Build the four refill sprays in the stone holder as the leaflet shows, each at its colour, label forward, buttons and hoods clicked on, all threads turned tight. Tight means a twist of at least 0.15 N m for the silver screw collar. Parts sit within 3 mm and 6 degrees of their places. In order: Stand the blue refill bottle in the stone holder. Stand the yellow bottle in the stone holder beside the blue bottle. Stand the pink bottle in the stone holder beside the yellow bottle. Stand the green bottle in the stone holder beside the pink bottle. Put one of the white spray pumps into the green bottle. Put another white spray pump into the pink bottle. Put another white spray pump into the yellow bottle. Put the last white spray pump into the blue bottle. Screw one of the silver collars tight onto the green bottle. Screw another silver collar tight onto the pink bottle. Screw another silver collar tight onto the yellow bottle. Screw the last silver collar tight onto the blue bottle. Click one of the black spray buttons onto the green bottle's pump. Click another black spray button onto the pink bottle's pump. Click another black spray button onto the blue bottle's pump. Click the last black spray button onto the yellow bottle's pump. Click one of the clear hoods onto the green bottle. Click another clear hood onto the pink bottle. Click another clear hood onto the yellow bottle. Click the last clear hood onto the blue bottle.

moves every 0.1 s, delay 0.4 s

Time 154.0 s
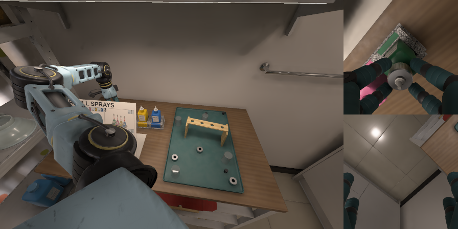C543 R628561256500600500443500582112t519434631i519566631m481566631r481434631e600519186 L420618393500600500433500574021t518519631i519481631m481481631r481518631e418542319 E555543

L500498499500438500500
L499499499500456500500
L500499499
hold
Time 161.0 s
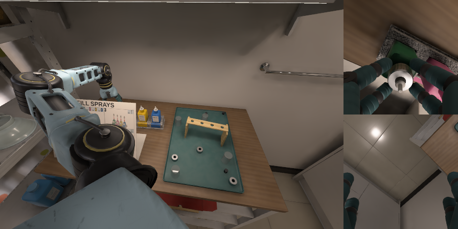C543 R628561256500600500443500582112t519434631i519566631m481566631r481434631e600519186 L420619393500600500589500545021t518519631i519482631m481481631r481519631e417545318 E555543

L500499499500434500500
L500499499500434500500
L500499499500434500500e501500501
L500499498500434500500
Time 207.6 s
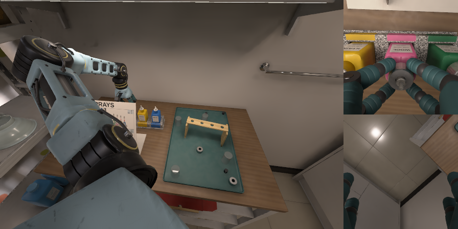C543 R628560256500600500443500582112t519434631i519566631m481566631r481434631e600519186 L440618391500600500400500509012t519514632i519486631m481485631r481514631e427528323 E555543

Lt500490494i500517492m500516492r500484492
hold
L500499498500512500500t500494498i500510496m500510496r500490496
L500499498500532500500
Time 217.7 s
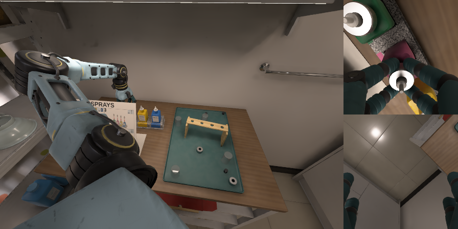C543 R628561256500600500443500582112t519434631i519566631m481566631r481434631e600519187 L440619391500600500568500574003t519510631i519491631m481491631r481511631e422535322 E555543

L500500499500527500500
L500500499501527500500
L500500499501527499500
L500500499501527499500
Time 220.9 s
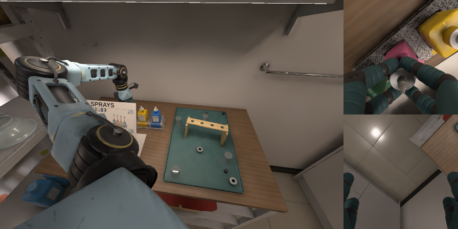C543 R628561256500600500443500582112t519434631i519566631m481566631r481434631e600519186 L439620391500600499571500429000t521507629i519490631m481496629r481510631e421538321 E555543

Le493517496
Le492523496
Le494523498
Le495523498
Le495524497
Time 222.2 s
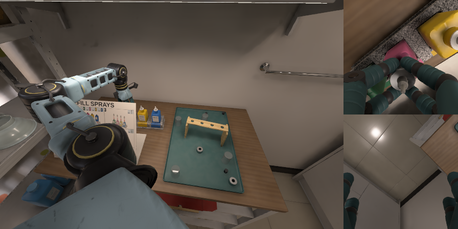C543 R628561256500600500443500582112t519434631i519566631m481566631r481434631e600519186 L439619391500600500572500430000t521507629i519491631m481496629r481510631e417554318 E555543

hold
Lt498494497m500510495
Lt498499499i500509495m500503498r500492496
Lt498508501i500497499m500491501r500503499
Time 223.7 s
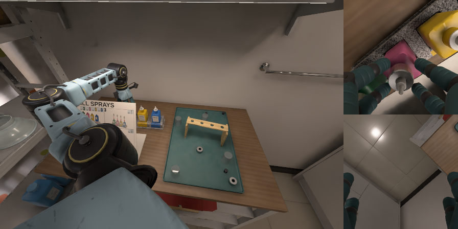C543 R628561256500600500443500582112t519434631i519566631m481566631r481434631e600519186 L439619391500600499571500430027t518523631i519480631m481479631r481522631e417557318 E555543

L513440495500493500500
L528449490500485500500
L542462485499477501500e506486509
L554480481499470501500e506486509
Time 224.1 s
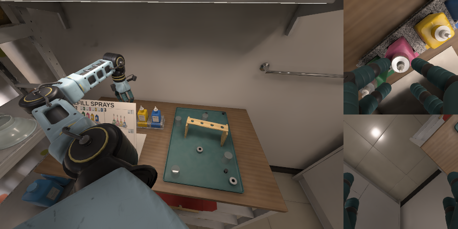C543 R628561256500600500443500582112t519434631i519566631m481566631r481434631e600519186 L440603391500600500572500431024t518520631i519480631m481480631r481520631e417556318 E555543

L560494478499467500500
L563504477500466499500
L563508476499465499500
L563510475499465499500
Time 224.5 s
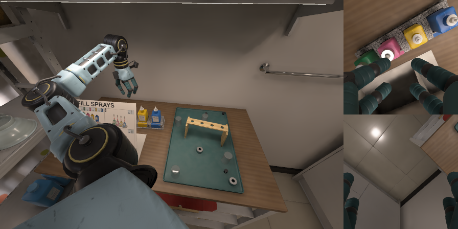C543 R628561256500600500443500582112t519434631i519566631m481566631r481434631e600519186 L450589388500600500584500445024t518520631i519480631m481480631r481520631e418554320 E555543

L562510473499465499500
L561510471500465499500
L560510469500465499500
L558511467500465499500
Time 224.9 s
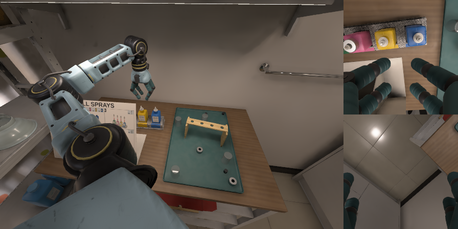C543 R628561256500600500443500582112t519434631i519566631m481566631r481434631e600519186 L471591380499600500599501483024t518520631i519480631m481480631r481520631e421552323 E555543

L557511465500465499500
L556511463499465499500
L556511460499465499500
L554510459499465499500
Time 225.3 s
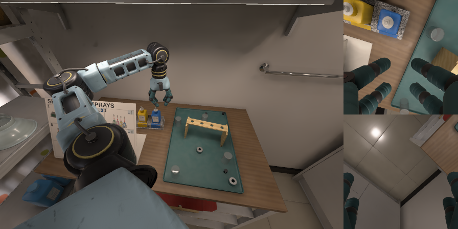C543 R628561256500600500443500582112t519434631i519566631m481566631r481434631e599519186 L494595370499600500596500529024t518520631i519480631m481480631r481520631e429551331 E555543

L552511458500466499500
L551514458500467499500
L548519460500468499500
L541524465499473499500e538505513
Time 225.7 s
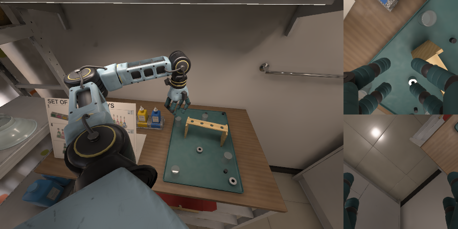C543 R628561256500600500443500582112t519434631i519566631m481566631r481434631e599519186 L511598359500600500579500562024t518520631i519480631m481480631r481520631e436551336 E555543

L532528472499478499500e533504509
L523531479500484499500
L516534486500488499500
L510537490500493500500
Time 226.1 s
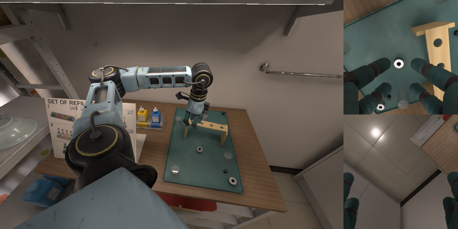C543 R628561256500600500443500582112t519434631i519566631m481566631r481434631e599519186 L528604345500600501549500587024t518520631i519480631m481480631r481520631e450552342 E555543

L505539494500496500500
L502540497
L500538499
L499533499500500499500
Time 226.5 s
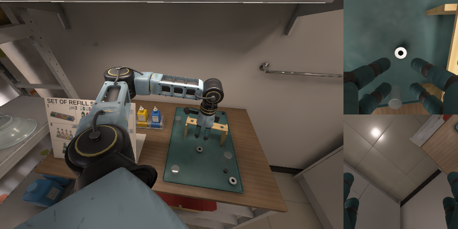C543 R628561256500600500443500582112t519434631i519566631m481566631r481434631e599519186 L536616338500600500531500595024t518520631i519480631m481480631r481520631e460554344 E555543

L499525499
L499515499
hold
hold
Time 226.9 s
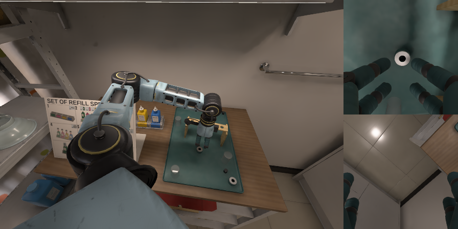C543 R628561256500600500443500582112t519434631i519566631m481566631r481434631e599519186 L537628338499600500529500596024t518520631i519480631m481480631r481520631e462557345 E555543

hold
L500507500
L500515500
L500520500
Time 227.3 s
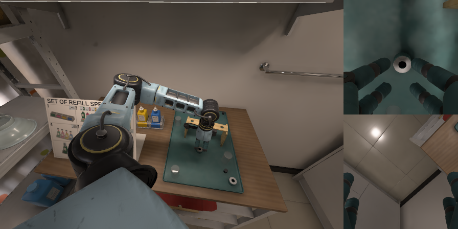C543 R628561256500600500443500582112t519434631i519566631m481566631r481434631e599519186 L537633338500600500529500596024t518520631i519480631m481480631r481520631e463559344 E555543

L500520500
L500519500
L500517500
L499511499
L499505499
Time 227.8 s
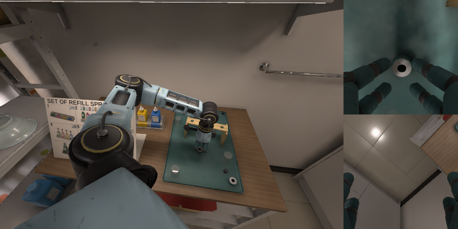C543 R628561256500600500443500582112t519434631i519566631m481566631r481434631e599519186 L537637338500600500529500596024t518520631i519480631m481480631r481520631e464561344 E555543

L499501499
hold
hold
Lt500495500i500505500m500505500r500496500
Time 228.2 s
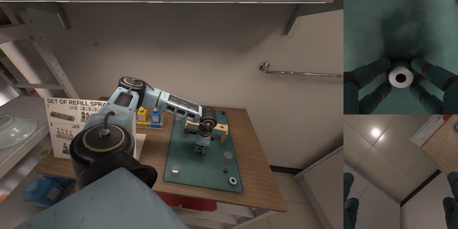C543 R628561256500600500443500582112t519434631i519566631m481566631r481434631e599519186 L538643338500600500529500596024t518520631i519480631m481480631r481520631e465563344 E555543

hold
Lt500495500m500505500r500495500
Lt500495500i500505500m500505500r500495500
Lt500495500i500505500m500505500r500496500
Lt500495500m500505500r500496500
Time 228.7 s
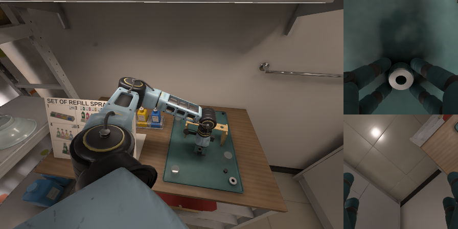C543 R628561256500600500443500582112t519434631i519566631m481566631r481434631e599519186 L537644338500600500529500596020t518518631i519481631m481481631r481519631e465563344 E555543

Lt500500499i500502500m500499500r500495500
Lt500498499m500502499r500499499
Lt500494498i500508497m500509497r500493497
Lt500490496i500514494m500515494r500488494
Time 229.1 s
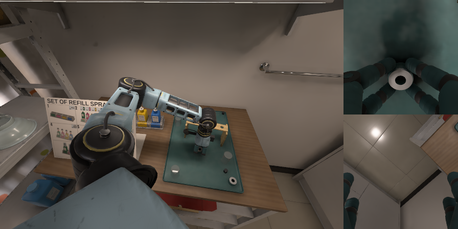C543 R628561256500600500443500582112t519434631i519566631m481566631r481434631e599519186 L537644338500600500529500596010t518513631i519486631m481486631r481514631e465563344 E555543

L500495499t500492497i500512495m500513495r500489496
L500486499
L500472499m500509496
L499458499r500491496
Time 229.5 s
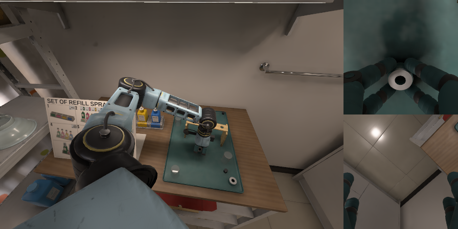C543 R628561256500600500443500582112t519434631i519566631m481566631r481434631e599519186 L537644338500600500529500596005t519510631i519489631m481489631r481511630e465563344 E555543

L498446500500499500500i500510496r500490496
L497439500500498500500t499494498i500512495m500510496r500488495e492479501
L491438504500493500500t499492497i500513494m500512495r500487494e488481499
L481442511500484501500i500514493m500513494r500486493e480482498
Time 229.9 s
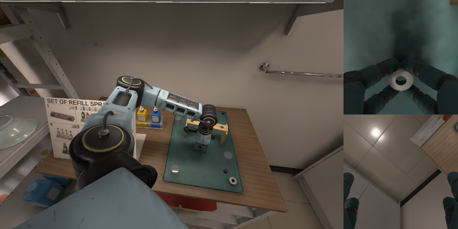C543 R628561256500600500443500582112t519434631i519566631m481566631r481434631e599519186 L538638338500600500529500596003t519509630i519490630m481491630r481511630e464562344 E555543

L469452519500474501500t499492496
L458464526499465501500
L451476531499458500500i500513494r500487494
L446485534499455500500
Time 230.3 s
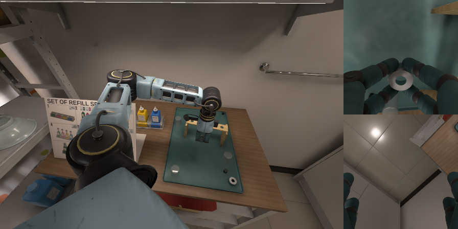C543 R628561256500600500443500582112t519434631i519566631m481566631r481434631e599519186 L536618339501600500524499597003t519509630i519490630m481490630r481510630e460556344 E555543

L444492535500453501500
L444494535500453501500
L444496535500452501500
L444496536500452501500
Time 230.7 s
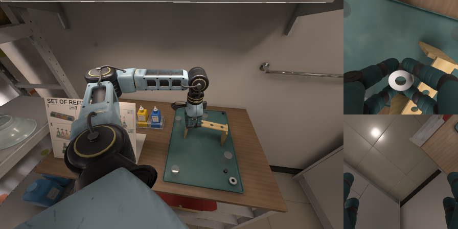C543 R628561256500600500443500582112t519434631i519566631m481566631r481434631e599519186 L520605350501600500476500597002t519509630i519490630m481490630r481510630e443552339 E555543

L444496536500452501500
L444496535500453501500
L444496535500453501500
L444495535501453501500e486501487
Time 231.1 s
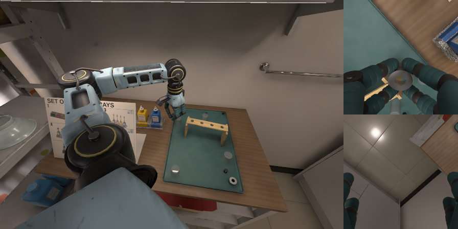C543 R628561256500600500443500582112t519434631i519566631m481566631r481434631e599519186 L503604361501600500433501574002t519509630i519490630m481490630r481510630e433551333 E555543

L445495535501453501500e489502490
L445497534501453501500e493502493
L448500532500456500500e496501496
L453503529501461500500
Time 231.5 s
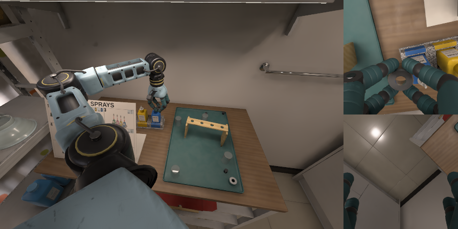C543 R628560256500600500443500582112t519434631i519566631m481566631r481434631e599519186 L482603376501600500402501519002t519509630i519490630m481490630r481510630e423550326 E555543

L463506523501469501500
L474510516501478501500
L485510509501487501500
hold
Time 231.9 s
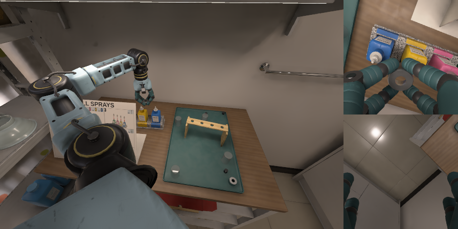C543 R628561256500600500443500582112t519434631i519566631m481566631r481434631e600519186 L466603386501600499404501472002t519509630i519490630m481490630r481510630e421551323 E555543

Lt499494498i501511495m501511495r501489495
Lt499496498i501509496m501509496r501491496
Lm501509496r501491496
Lt499495498m501509496r501491496
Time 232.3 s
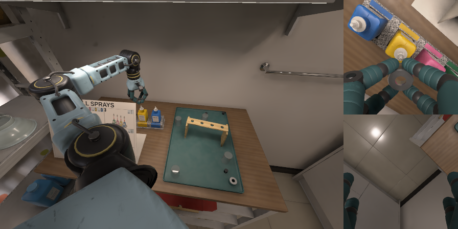C543 R628561256500600500443500582112t519434631i519566631m481566631r481434631e600519186 L457606392501600500414500449002t519509630i519490630m481490630r481510630e421551323 E555543

L500500498r501491496
L503504494500499500500
L506508489
L507512488
L506515490499500500500
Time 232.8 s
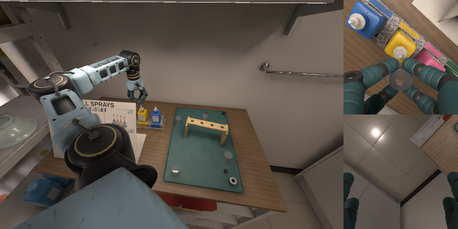C543 R628561256500600500443500582112t519434631i519566631m481566631r481434631e600519186 L457606392500600500415500448003t519510630i519490630m481490630r481511630e421551324 E555543

L503517494
L501516497
L500511498i501508497m501508497r501490496
hold
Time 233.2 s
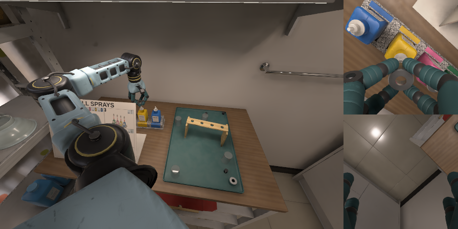C543 R628561256500600500443500582112t519434631i519566631m481566631r481434631e600519186 L459609389500600500415500447003t519510630i519490630m481490630r481511630e420550323 E555543

hold
hold
hold
L499501499
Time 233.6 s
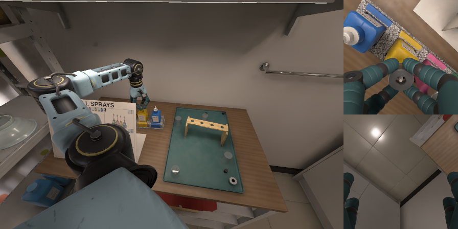C543 R628561256500600500443500582112t519434631i519566631m481566631r481434631e600519186 L459614389500600499415500447003t519510630i519490630m481490630r481511630e421550323 E555543

L499503499500502500500i501509496m501509496r501491496
L500504499500508500500
L500503499501518500500
L500501499501534500500
L500499498500550500500i501510496m501510496r501490495
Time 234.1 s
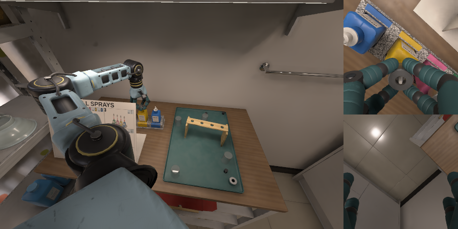C543 R628561256500600500443500582112t519434631i519566631m481566631r481434631e600519186 L459615389500600499415500447003t519509630i519490630m481490630r481511630e421550323 E555543

L500498498500560500500t499494498i501511495m501511495r501488495
L500499498500564500500t499493497i501513494m501513494r501487494
L500500499500565500500t499492497i501514494m501514494r501486494
L499500499500566500500i501513494m501513494r501486494
